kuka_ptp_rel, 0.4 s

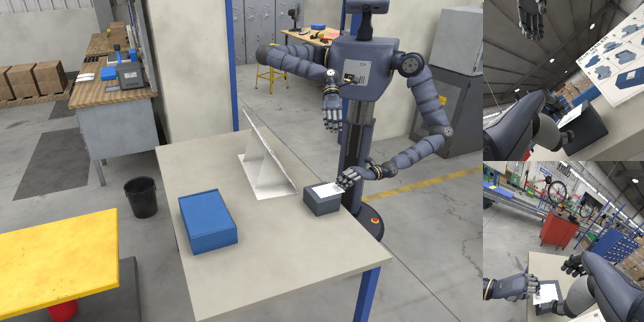R joints 103 25 -104 122 42 -63 98, 493 46 1135, 17 24 -96, 92 30 24, 60, tips 15 9 124, 21 85 126, 4 85 125, -12 85 122, -28 87 109. L joints 11 36 -42 89 8 16 26, 548 102 900, 60 -51 -61, -47 39 -79, 31, tips 15 -24 125, 21 -70 125, 4 -70 125, -12 -71 121, -27 -73 109. Torso joints 799. Base. Camera 1717 374 1720, -72 -47 -51, -53 85 -5

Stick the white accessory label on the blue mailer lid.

R: PTP_REL {A1 -0.02, A2 0.06, A3 -0.02, A4 -0.06, A5 0.01, A6 0.11, A7 -0.07}
R: GRIP(60.7)
L: PTP_REL {A1 1.22, A2 -0.99, A3 -0.67, A4 -1.33, A5 -0.19, A6 -0.11, A7 0.12}
L: GRIP(31.3)
